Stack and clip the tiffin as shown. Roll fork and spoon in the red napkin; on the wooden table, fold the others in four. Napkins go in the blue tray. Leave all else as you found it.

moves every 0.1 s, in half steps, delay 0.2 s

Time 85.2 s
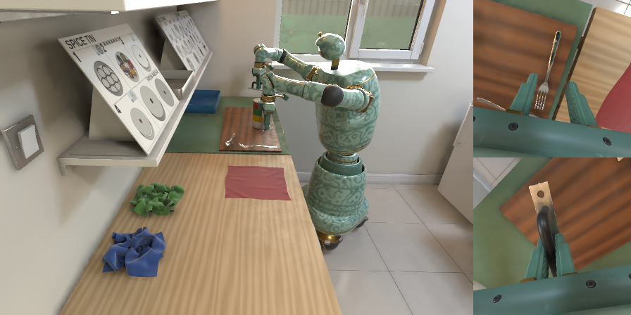C528 R535627720500600500448500415011e575588779 L537642590500600500502500400041e595589547

R504458462500534500500
R501468454500534500500
R501474448498534500500e478476464
R501478444498534500500
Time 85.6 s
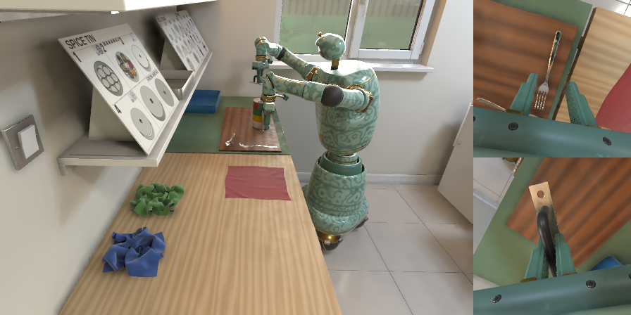C528 R535618711500600500428500431011e571583772 L537642590500600500502500400041e595589547

R503480442500534500500
R503482440500534500500
R503484440498536500500
R503482442498536500500
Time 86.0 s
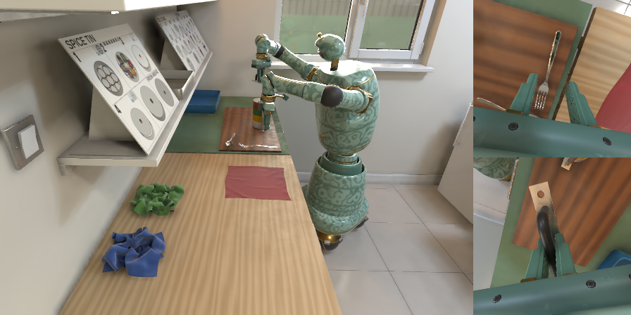C528 R535615700500600501414500448011e565578763 L537642590500600500502500400041e595589547

R503482442500534500500
R503482440500534500500
R503484440500532502500
R503488438498530502500
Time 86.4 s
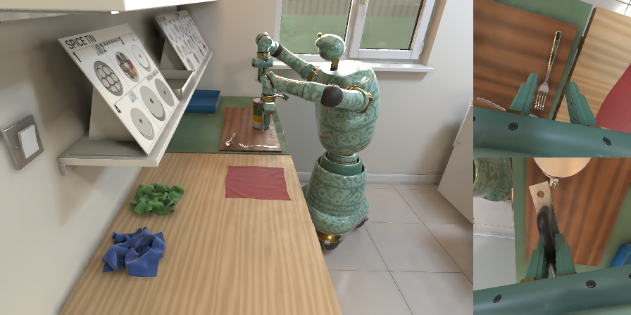C528 R536612687500600500404500472011e560575753 L537642590500600500502500400041e595589547

R503492434498526500500
R501496430500522500500
R501500428500516500500
R503504432498512500500
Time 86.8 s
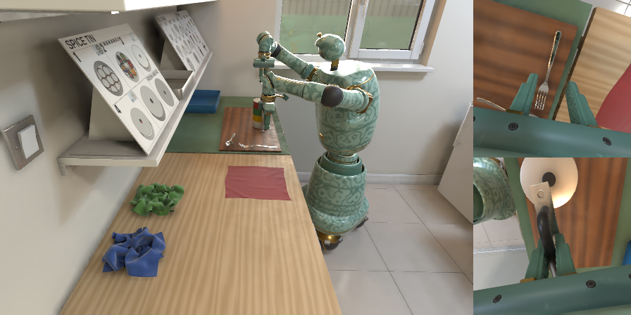C528 R536610672500600501400500494011e556574740 L537642590500600500502500400041e595589547

R503510440498510500500
R501514456500508502500
R500518470500506502500
R502522484
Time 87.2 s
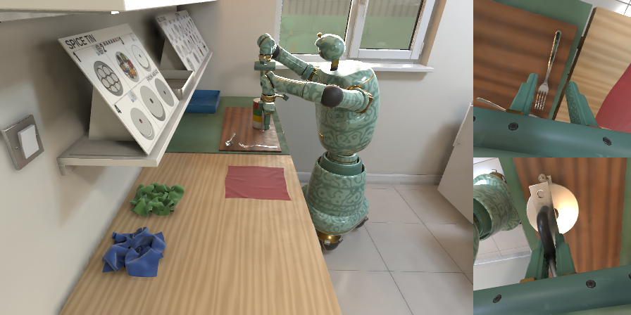C528 R536612661500600500400500500011e553574729 L537642590500600500502500400041e595589547

R502520494
R502514500
R500508502
hold
